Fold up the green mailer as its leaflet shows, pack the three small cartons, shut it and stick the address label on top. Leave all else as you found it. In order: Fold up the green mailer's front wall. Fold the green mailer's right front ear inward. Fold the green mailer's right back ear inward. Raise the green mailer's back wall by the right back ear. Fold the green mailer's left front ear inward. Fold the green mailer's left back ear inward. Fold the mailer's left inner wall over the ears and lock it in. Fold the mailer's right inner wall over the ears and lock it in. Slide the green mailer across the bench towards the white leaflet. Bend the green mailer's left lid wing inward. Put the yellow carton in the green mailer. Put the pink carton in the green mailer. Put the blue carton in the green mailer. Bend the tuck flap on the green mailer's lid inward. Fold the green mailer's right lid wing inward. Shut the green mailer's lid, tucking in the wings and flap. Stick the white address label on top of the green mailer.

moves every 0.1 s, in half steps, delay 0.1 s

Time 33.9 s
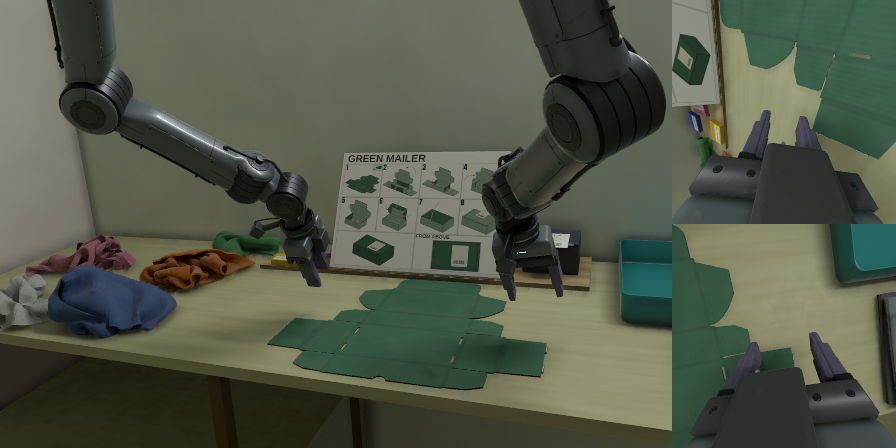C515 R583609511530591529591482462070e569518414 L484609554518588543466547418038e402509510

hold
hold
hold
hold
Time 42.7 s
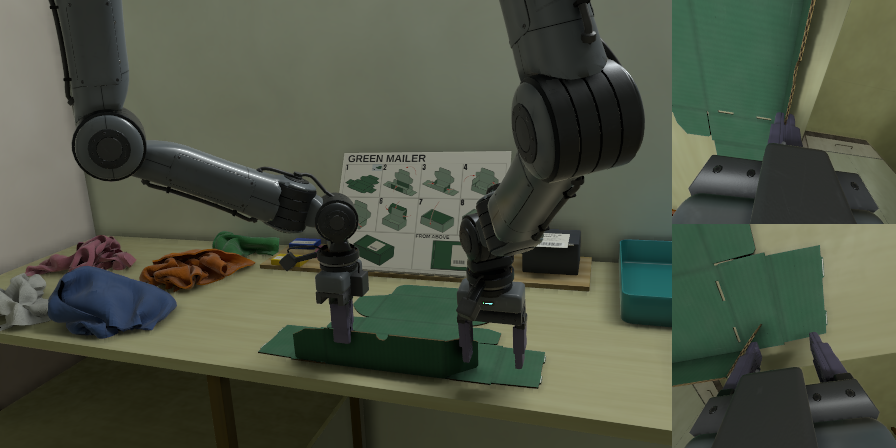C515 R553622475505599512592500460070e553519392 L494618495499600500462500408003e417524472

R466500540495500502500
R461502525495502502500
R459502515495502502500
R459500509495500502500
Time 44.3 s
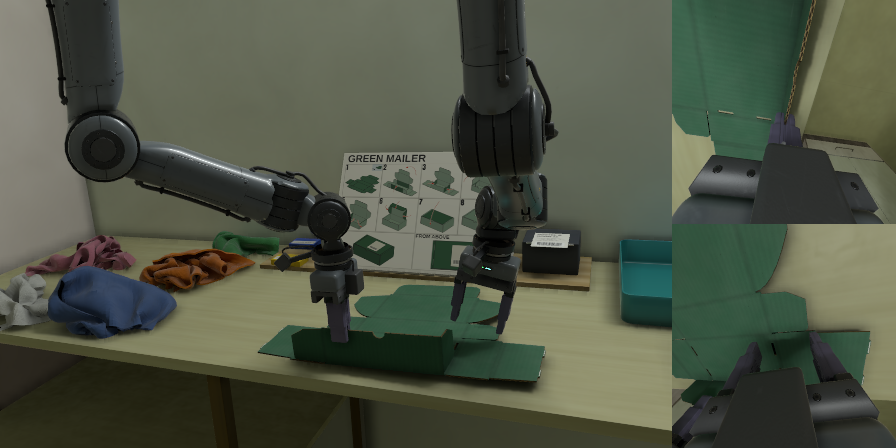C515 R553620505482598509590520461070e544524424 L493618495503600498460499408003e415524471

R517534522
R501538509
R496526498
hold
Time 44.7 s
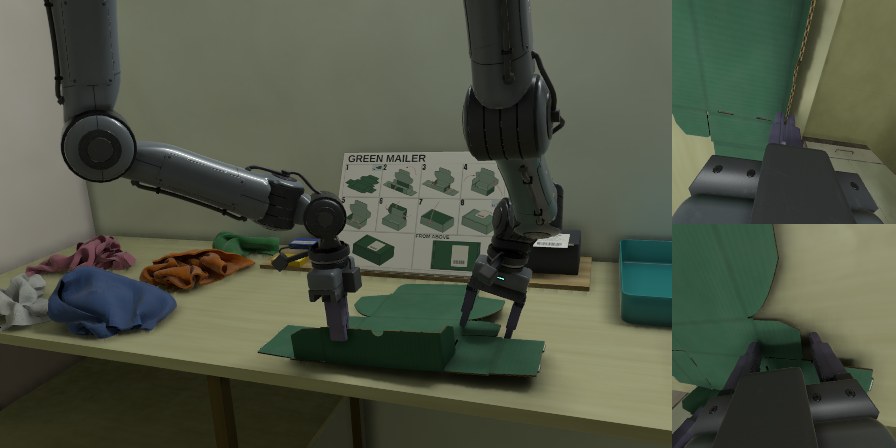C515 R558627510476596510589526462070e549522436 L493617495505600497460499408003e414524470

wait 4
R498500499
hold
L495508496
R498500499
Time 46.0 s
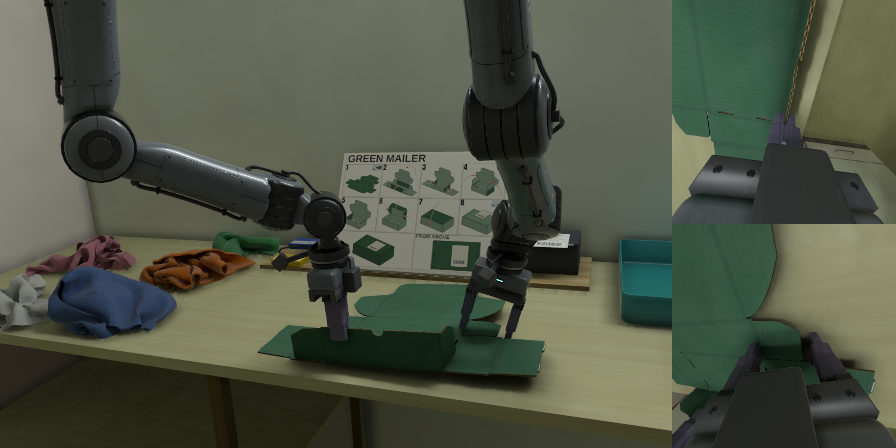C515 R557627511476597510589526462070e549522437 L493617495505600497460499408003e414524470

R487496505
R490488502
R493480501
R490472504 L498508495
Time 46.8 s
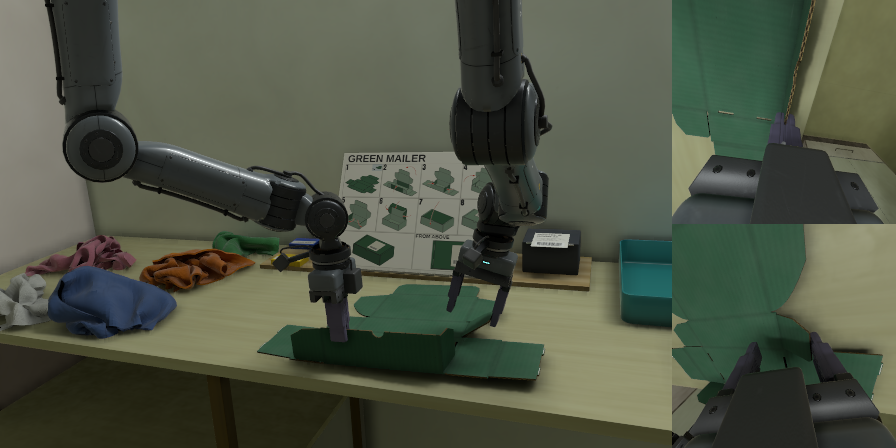C515 R552619514477597510589526462071e545523434 L493618495503600498460500408003e414524471

R460492518 L502512494500500506500
R455496518499500497500 L500510494
R457500519496500494500
R457510519497500492500
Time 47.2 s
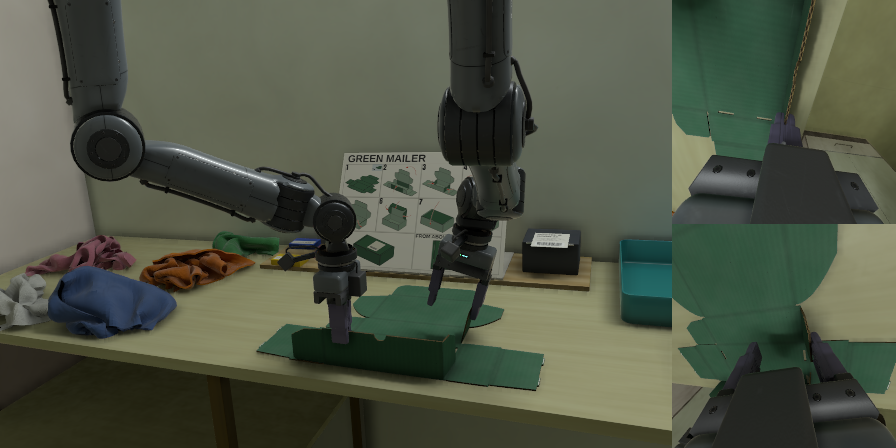C515 R543617518477597510589525462071e541523435 L494618495499600499461499408003e417524472

R458520517497500492500
R467530512497500492500
R475534509497500492500
R484532506497500492500
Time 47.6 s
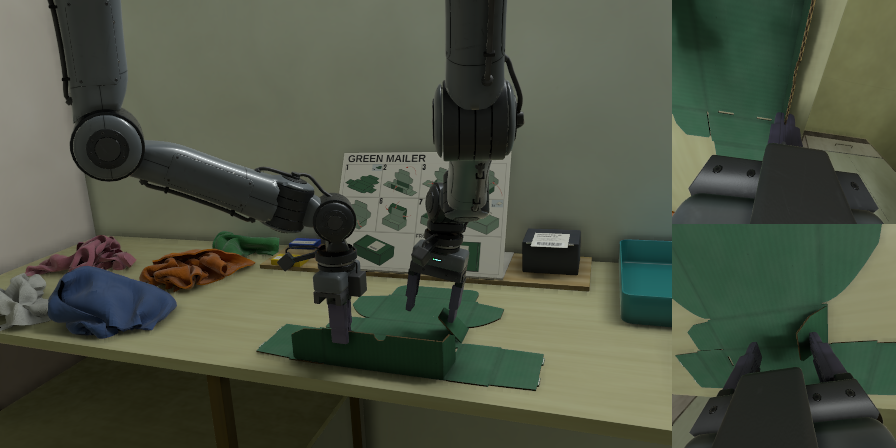C515 R534622522483598507590518461070e540522441 L493618495499600499461499408003e417524472

R495524502498500495500
R518496499491500496500
R541470496482498497500
R559468494480498496500
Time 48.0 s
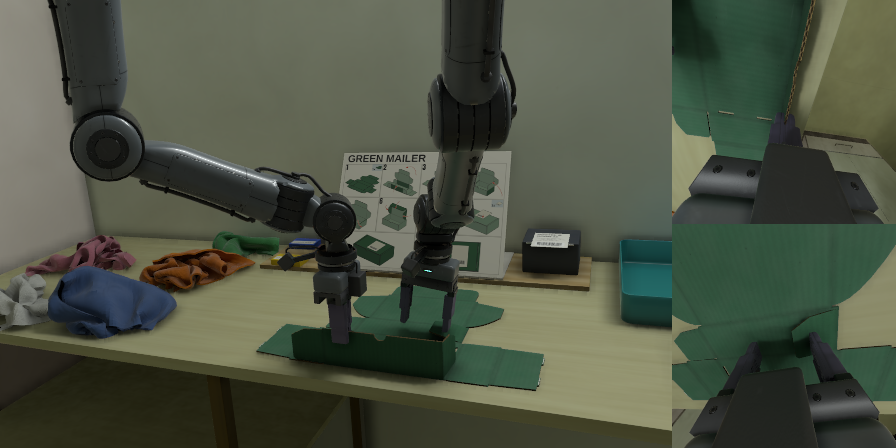C515 R534626523488599503591512460070e540520447 L493618495499600500461499408003e417524472

R566482489480500496500
R566492487483500495500
R563498490485500494500
R541502491491500496500
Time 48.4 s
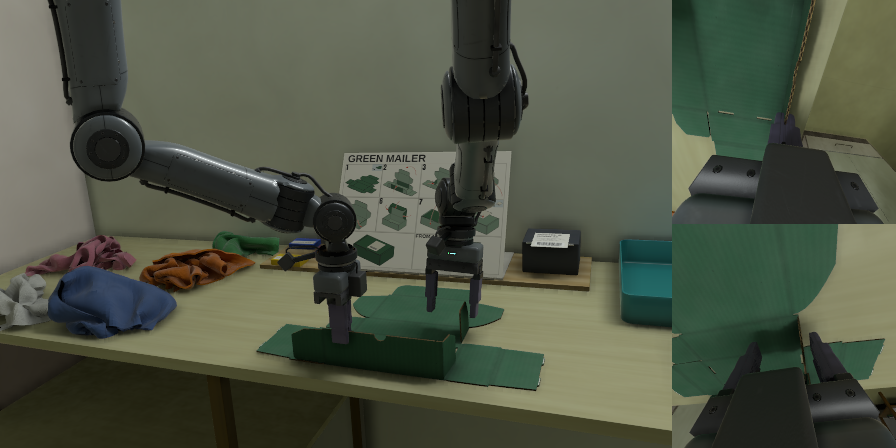C515 R547621521491599488592503460070e545518452 L494618495499600499461499408003e417524472

R514500497
hold
hold
hold
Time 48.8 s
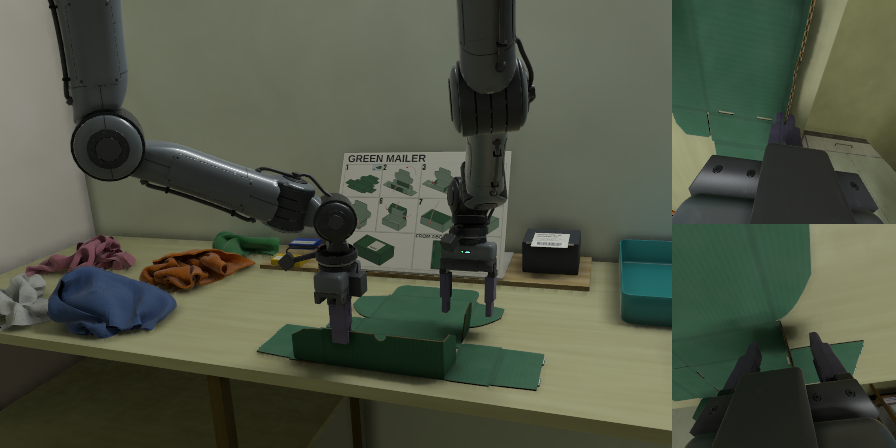C515 R552621520493599484592500460070e548516454 L494618495499600500461499408003e417524472

R499500497500500500460
R499500497500500500460
R501500498500500500460
hold
hold
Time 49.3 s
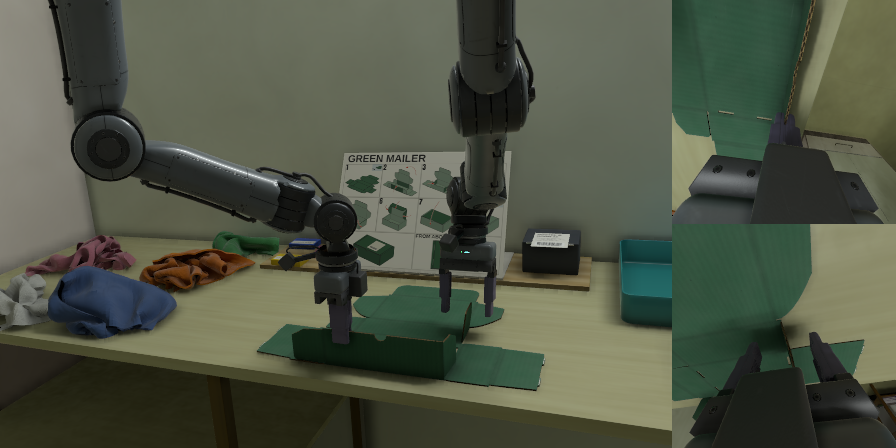C515 R552621520493599484592500460070e548517454 L494618495499600500461499408003e417524472

R500500500500500500460
R500500500500500500460
R500500500500500500470
hold
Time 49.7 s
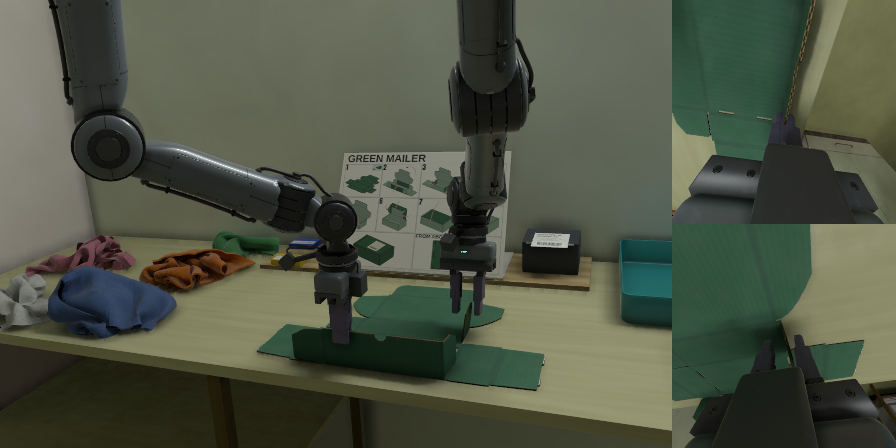C515 R552621520493599485592500460030e548516454 L494618495499600500461499408003e417524472

hold
hold
hold
R501500498501500498500
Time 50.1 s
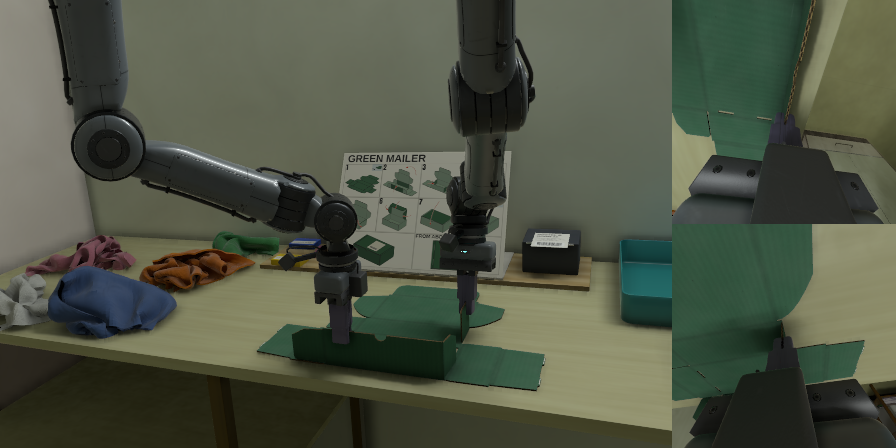C515 R552621520493599485592501460002e548516454 L494618495498600500461499408003e417524472

R500496496509500495500
R499492493521500491500
R496490490530500486500
R495488487534500486500e516524400
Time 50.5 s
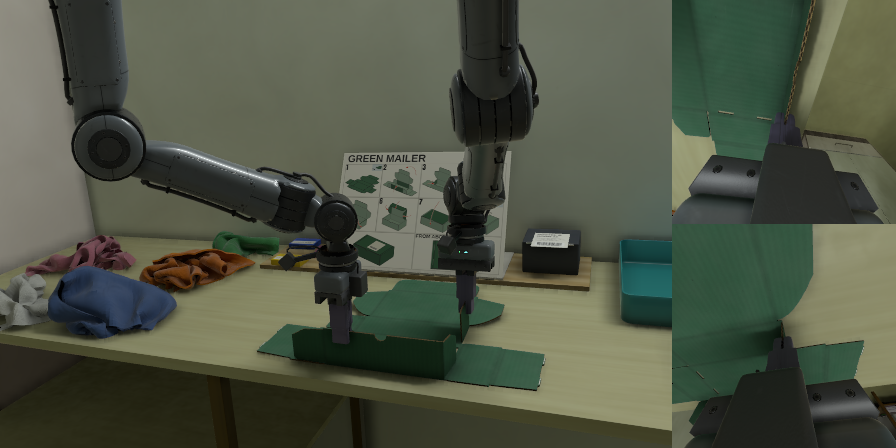C515 R552620520496599489592500461002e547520446 L494618495498600500461499408003e417524472

R495488485537500485500
R494490484537500485500
R494490484537500485500
R492492484536500487500
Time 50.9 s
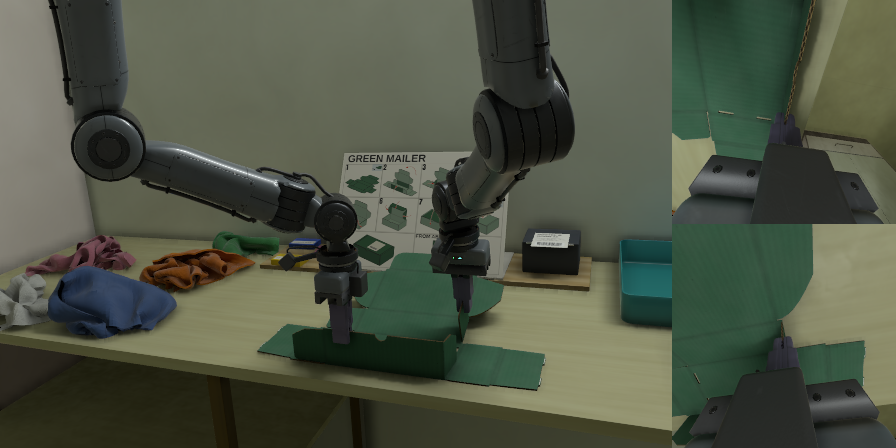C515 R550617516509598518592499461002e552523425 L494618495499600500461499408003e417524472

R493494482536498487500
R491496481536498487500
R491498481536500487500
R491500481534500486500
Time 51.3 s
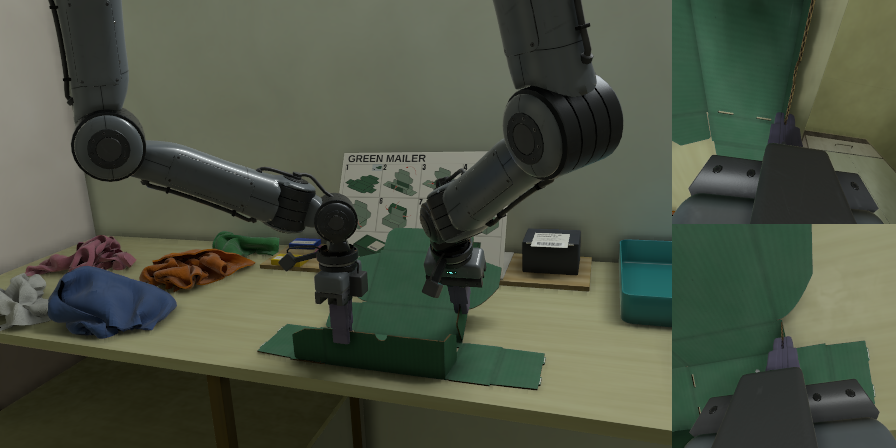C515 R549615513519588544592500461002e557522413 L494618495499600500461499408003e417524472

R491504481534498486500
R491506479534498486500
R491508479534500486500
R491512479531500487500
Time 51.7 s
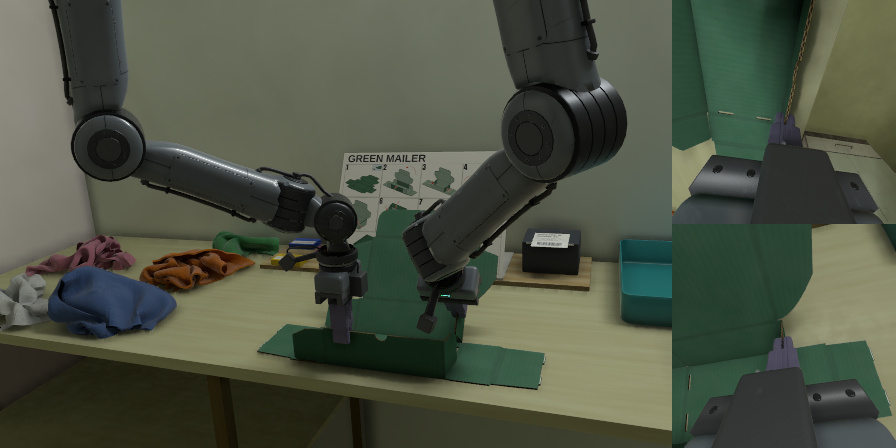C515 R547614508528570566592500461002e555522407 L494619495499600500461499408003e417524472

R490516476518500493500
R488522471
R486530466
R482536460
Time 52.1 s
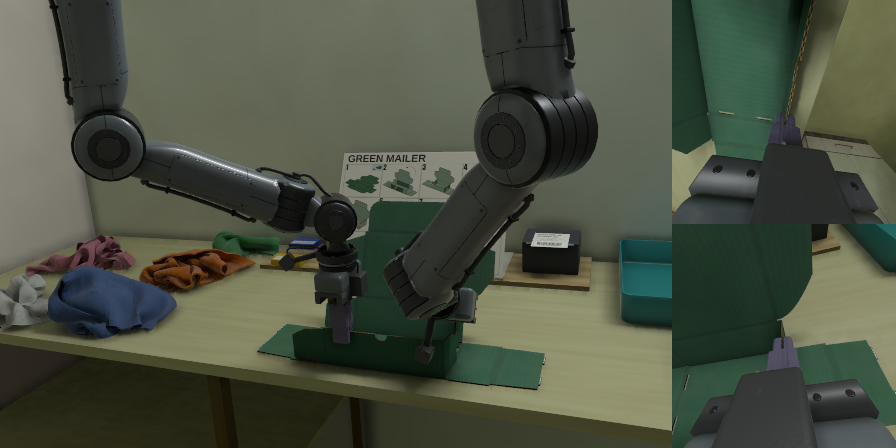C515 R545615505533554577592500460002e548523407 L494619495499600499461499408003e417524472

R484542461
R488544467
hold
R495528485487498505500
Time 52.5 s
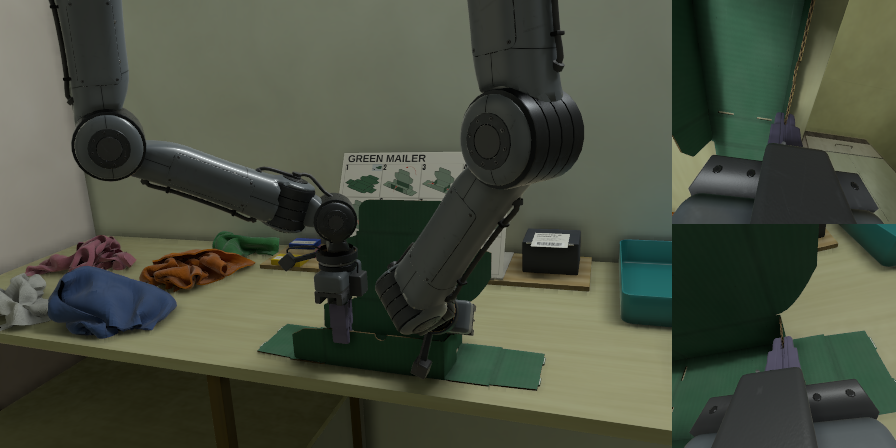C515 R544618501534552578592500460003e544523406 L494619495499600499461499408003e417524472

hold
hold
L497508492499500502540
L497506492499500502540
L497504492497500501540
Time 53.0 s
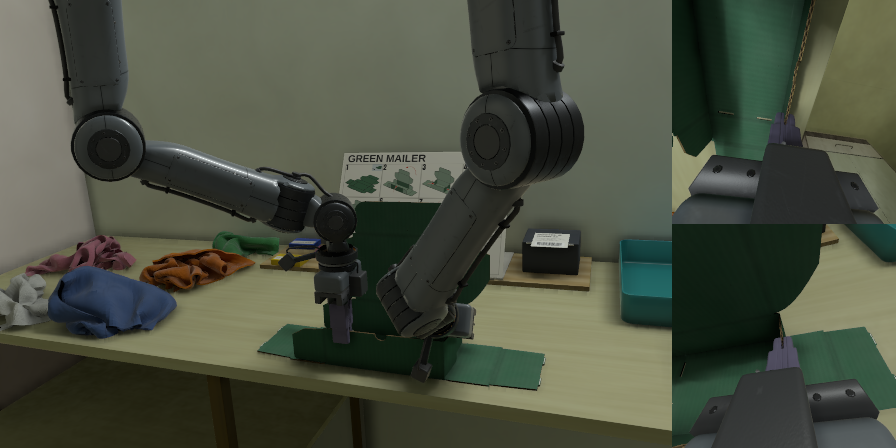C515 R543619500533553578592500461002e544523406 L494619495499600499461499408003e417524472

L497502492497500501540
L495498496499500502540
L496494498499500502540
L494484500500500500540
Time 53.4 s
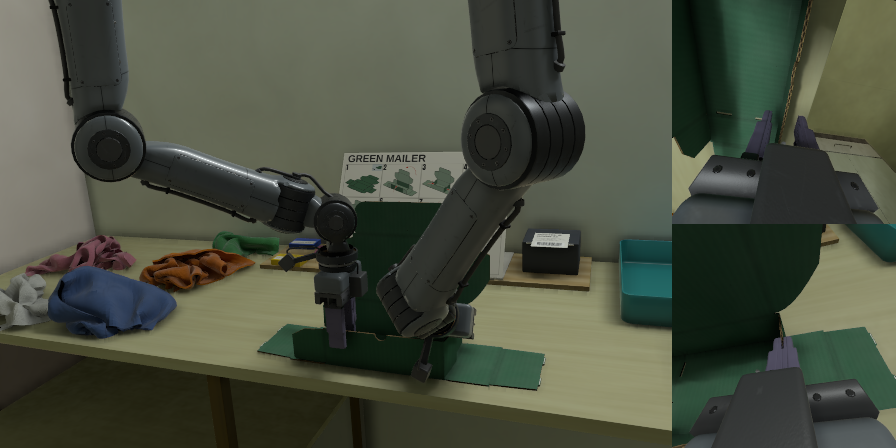C515 R543619500533553578592500461002e545523406 L494618495499600499461498408041e417524472

L489474500500498500540
L478466501501484498540
L469464502502468496540
L459478504502450494540
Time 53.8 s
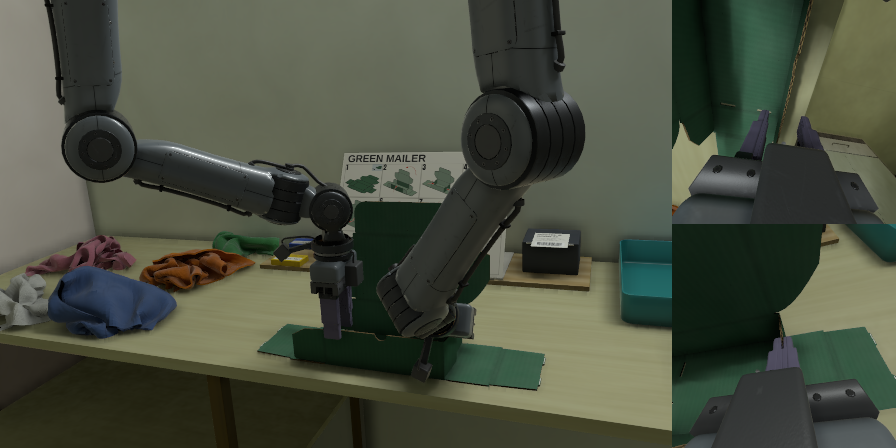C515 R543619500533553578592500461002e545523406 L492614495499600499463499407043e413524469

L454494507503436493532
L452500506505430493500
L452500506505430493500
L452500506503430493500
